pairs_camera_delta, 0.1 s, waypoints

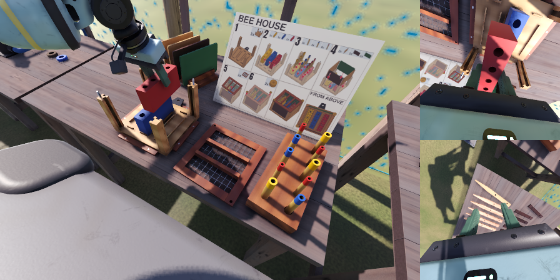R 476 93 158, 0 63 78, -18 -76 62, 48. L -143 -171 527, 19 40 90, -88 -33 33, 36. Base. Head 29 52. Camera 479, 0 -62 -78

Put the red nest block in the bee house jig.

R: position x=-1 y=+0 z=+1 | L: position x=+15 y=+63 z=+39 rotation rx=+0.0 ry=-1.5 rz=-0.7 grip=-10 | base forward=+0 left=+0 turn_left=+0.0 | head pan=-0.5 tilt=-0.2
